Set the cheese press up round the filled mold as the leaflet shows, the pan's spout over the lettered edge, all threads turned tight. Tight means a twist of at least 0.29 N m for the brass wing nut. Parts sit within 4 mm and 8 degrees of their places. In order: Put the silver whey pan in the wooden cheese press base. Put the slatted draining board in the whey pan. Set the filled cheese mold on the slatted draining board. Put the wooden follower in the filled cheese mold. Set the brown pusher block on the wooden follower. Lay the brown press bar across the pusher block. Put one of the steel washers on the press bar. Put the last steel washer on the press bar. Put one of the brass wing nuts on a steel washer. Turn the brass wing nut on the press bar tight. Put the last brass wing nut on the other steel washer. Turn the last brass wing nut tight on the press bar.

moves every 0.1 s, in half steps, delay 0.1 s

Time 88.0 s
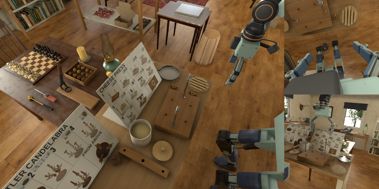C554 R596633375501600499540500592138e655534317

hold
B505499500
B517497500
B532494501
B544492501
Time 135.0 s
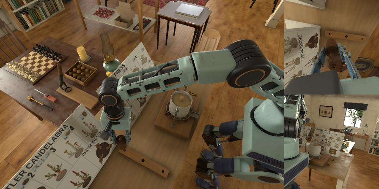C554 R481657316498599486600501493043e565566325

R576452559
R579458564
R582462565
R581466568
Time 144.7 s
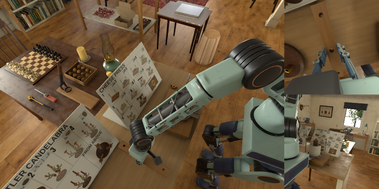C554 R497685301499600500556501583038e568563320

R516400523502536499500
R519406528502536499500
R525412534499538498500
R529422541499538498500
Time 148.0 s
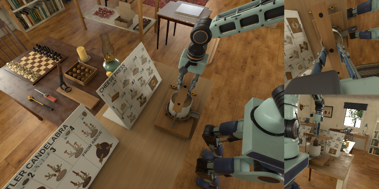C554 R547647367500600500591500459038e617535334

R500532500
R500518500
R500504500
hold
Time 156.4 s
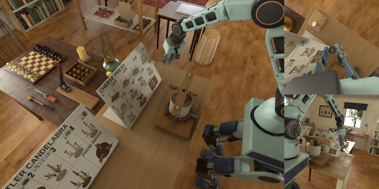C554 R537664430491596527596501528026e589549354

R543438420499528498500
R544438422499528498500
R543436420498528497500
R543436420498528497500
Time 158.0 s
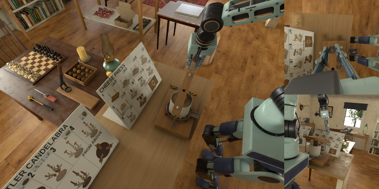C554 R558637391505596527598500482026e625534334

R499542503
R500536500
R500528500
R500524500
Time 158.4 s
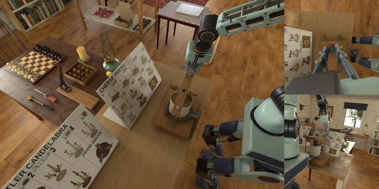C554 R558645391505596527598500482025e621534334

R500524500
R501522502
hold
hold
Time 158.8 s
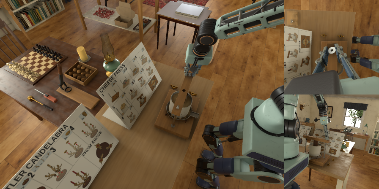C554 R558647391505596527598500482025e619535334

R501494502502500499504
R501482502506500499500
R501482497517498497500
R500490496529496494500
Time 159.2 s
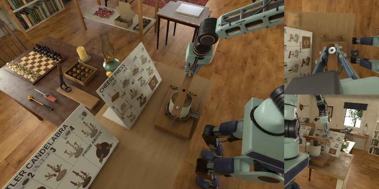C554 R559645391506594533598500482025e622534333

R499498494535494495500
R499500494537494496500
R499500494537494496500
R499502494536494494500
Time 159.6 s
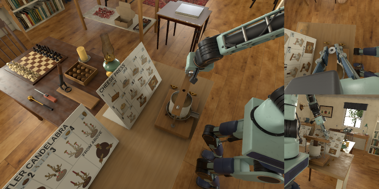C554 R558644390507581558599500487025e621534331

R499502494535496495500
R499502494536496497500
R500504496536494497500
R500504496534494498500
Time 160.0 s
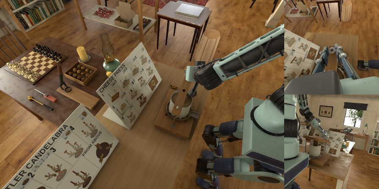C554 R558645389507562578600500491025e612536326

R501502497521498499500e469510472
hold
hold
hold
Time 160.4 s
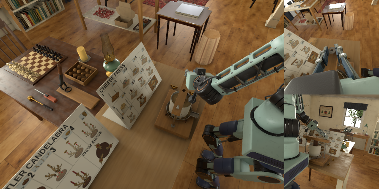C554 R558645389506554584600500492025e607538322

hold
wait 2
R501502502
hold
hold
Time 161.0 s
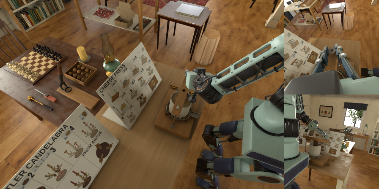C554 R558645389506555584600500492025e607538322

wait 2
R498502501
R498506501
R500508500
R500508500
R500508500
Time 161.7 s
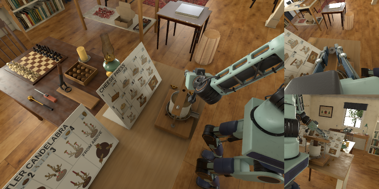C554 R558646389506554584600500492025e606538322

hold
hold
hold
R500500500500500500517
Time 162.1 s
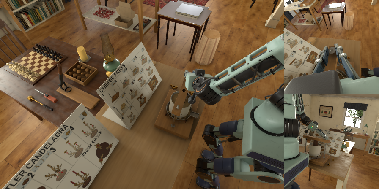C554 R558647389506555584600500492025e605538322

hold
hold
hold
hold
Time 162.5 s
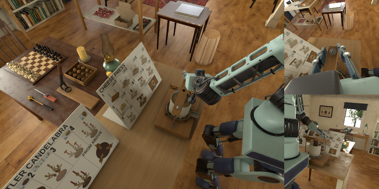C554 R558647389506554584600500492042e605538322

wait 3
R495480508498496501500
R489460521496490500500
R477458547491482501500
R463470570487474498500
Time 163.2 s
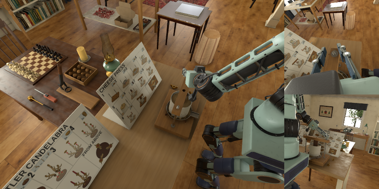C554 R555641394500558582600500500042e614536327

R458484582485468498500
R457494583485466498500
R455500584485464498500
R456504581486464497500
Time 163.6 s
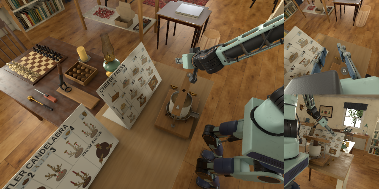C554 R547639410485567573598499521042e618535332

R462502575488468496500
R467500565489474497500
R468498559491476496500
R470500558491476496500
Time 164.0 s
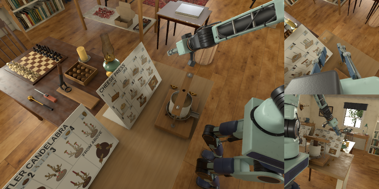C554 R539640426473574561591499541042e612536337

R470502558492476495500
R470504558492476495500e483514560
R467510560491474494500e479520569
R461518563490470492500e478528584
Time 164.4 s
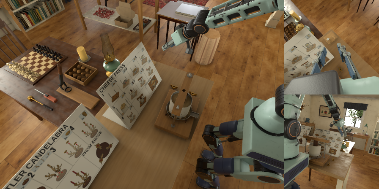C554 R533640438466579550582500557042e607540351

R458528566488466491500e478540598
R456540562489466490500e476550603
R453552557490464487500e472562604
R453564550490464487500e466574598
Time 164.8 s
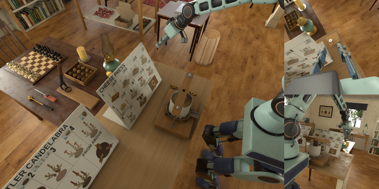C554 R523647453462586534566500575042e602551373

R453578543491466489500
R455588534493468488500
R456598527494468487500
R457600522497470488500
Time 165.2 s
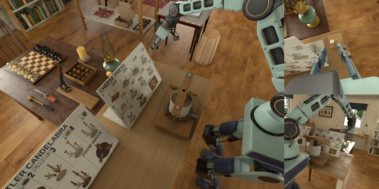C554 R512668462465593515541501591042e592572391

R459596518497472488500
R461590517498474489500
R469574514499478491500
R477552512501484495500
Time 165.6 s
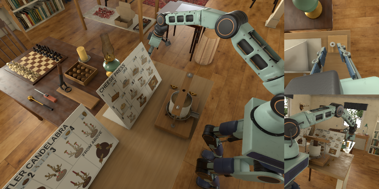C554 R505686465471596506524501597042e582598399

R487526506501492497500
hold
hold
hold
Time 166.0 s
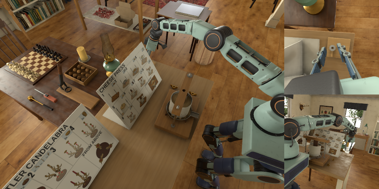C554 R503691466473596505519501598042e580605400

hold
hold
hold
R498500501
hold
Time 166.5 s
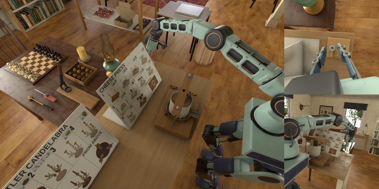C554 R503690467473596505519500598042e580605400

R500500500
hold
hold
R500514500
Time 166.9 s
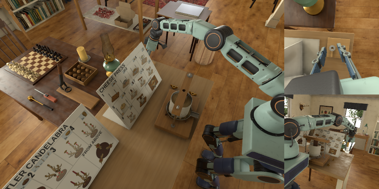C554 R503690467473596505519500598042e580605400

R499528498
R499538498
R499536498
R500530500
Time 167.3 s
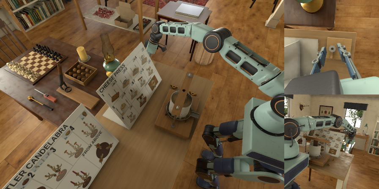C554 R502697466473596505519500598042e579608400

R500526500
R500516500
hold
hold
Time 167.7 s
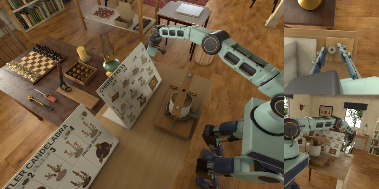C554 R502701466473596505519500598042e579610400

R500500500500500500478
hold
hold
hold
hold
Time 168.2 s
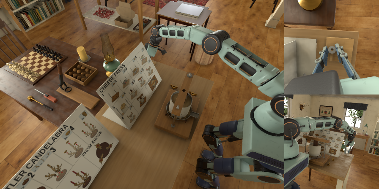C554 R502701466473596505519500598025e579610400

hold
R500498500500500500493
hold
R500500500500500500504
hold
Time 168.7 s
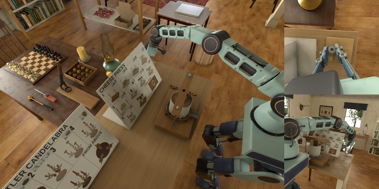C554 R502701466473596505519500598025e579610400

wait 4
Re489498490
Re481498484
Re481498484
Re481500484
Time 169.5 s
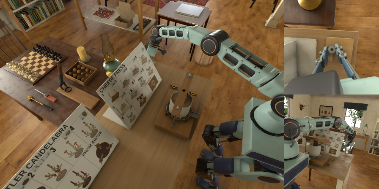C554 R503701466473596505519501598025e576610398

hold
R499502498e483504484
Re480506482
Re481508484
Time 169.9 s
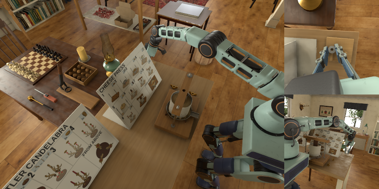C554 R503701466473596505519501598025e572611395

Re483508484
R505490497
R515472491
R528448485e494426471
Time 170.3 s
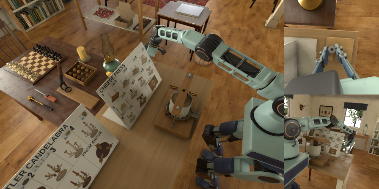C554 R503700466473596505519500598025e570607391

R539430479e501408460
R548416475501498497500
R553412472
R552410470499500498500
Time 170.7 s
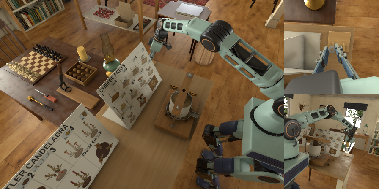C554 R514681460472596506519499598025e572585383

R549412465
R546420453500504500500
R538434432501508502500
R528448415505512504500
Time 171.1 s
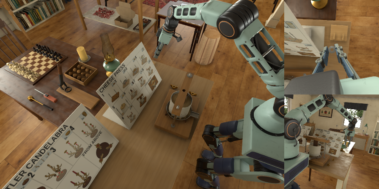C554 R523665452471595507521499598025e579564370

R519462404506514506500
R515470397506516506500
R515474397506516506500e545440409
R513474398507516507500
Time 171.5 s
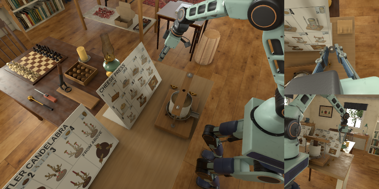C554 R526657430467593516532495594025e589548350

R512474397507518507500
R514472396507518507500
R514474396508516505500
R511476407508514505500e574474452
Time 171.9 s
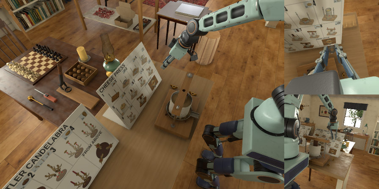C554 R529651407464589527545492589025e605538333

R508480420506512506500e569482472
R508482432505512504500e559488485
R503482432504512502500e555490497
R498480431505512504500
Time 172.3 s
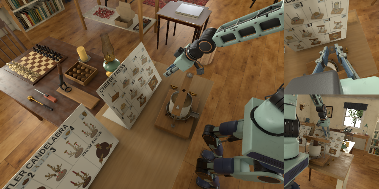C554 R531647390463586535553489584025e619535329

R495482430507512503500
R495482423507514503500
R499478409508516505500
R503474402509516506500
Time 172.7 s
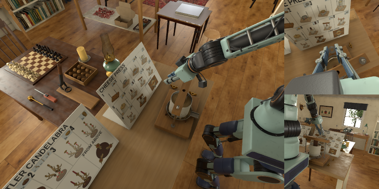C554 R530643374465583543562486577025e627534333

R508474399510516505500
R516476399509516504500
R525480407508516502500
R531482425507514503500
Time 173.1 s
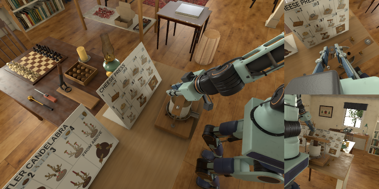C554 R532637352467578554571483568025e627534331

R529486445504510502500
R521494466503508501500
R509500485
hold
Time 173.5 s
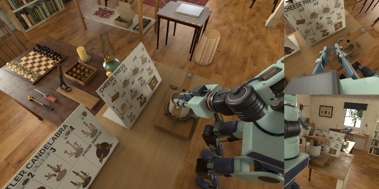C554 R538634341469575559576482563025e627534329

R501500502499500498500
hold
hold
hold
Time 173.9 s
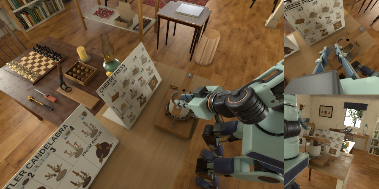C554 R538634341470575559576482563025e627534329

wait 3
Re495500508
hold
Re493500511
hold
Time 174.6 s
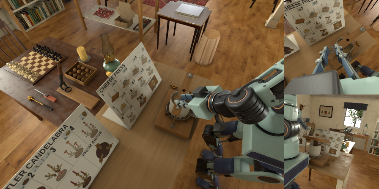C554 R538634341470575559576482563025e626534331

Re495502515
Re490502522
Re485502530
Re482504537
